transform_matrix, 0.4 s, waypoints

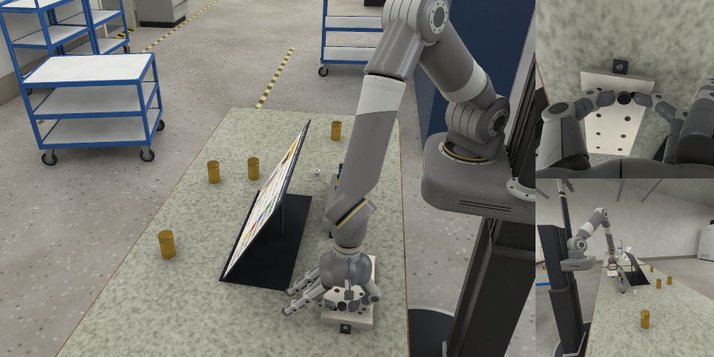R 307 410 25, 0 -1 -100, 98 19 0, 28, tips 0 -27 158, 30 124 158, 0 24 161, -30 122 160. Base. Camera 232 1167 854, 26 -80 -54, -95 -30 -2
matrix: -0.190 0.982 -0.001 0.307 0.982 0.190 -0.005 0.410 -0.005 -0.002 -1.000 0.025; gripper: 0.028; thumb: 0.000 -0.027 0.158; index: 0.030 0.124 0.158; middle: 0.000 0.024 0.161; ring: -0.030 0.122 0.160
base: 0.000 0.000 0.000

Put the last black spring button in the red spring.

matrix: -0.189 0.982 -0.001 0.307 0.982 0.189 -0.005 0.410 -0.005 -0.002 -1.000 0.026; gripper: 0.018; thumb: 0.000 -0.021 0.158; middle: 0.000 0.018 0.161; ring: -0.030 0.125 0.157
base: 0.001 0.000 0.001
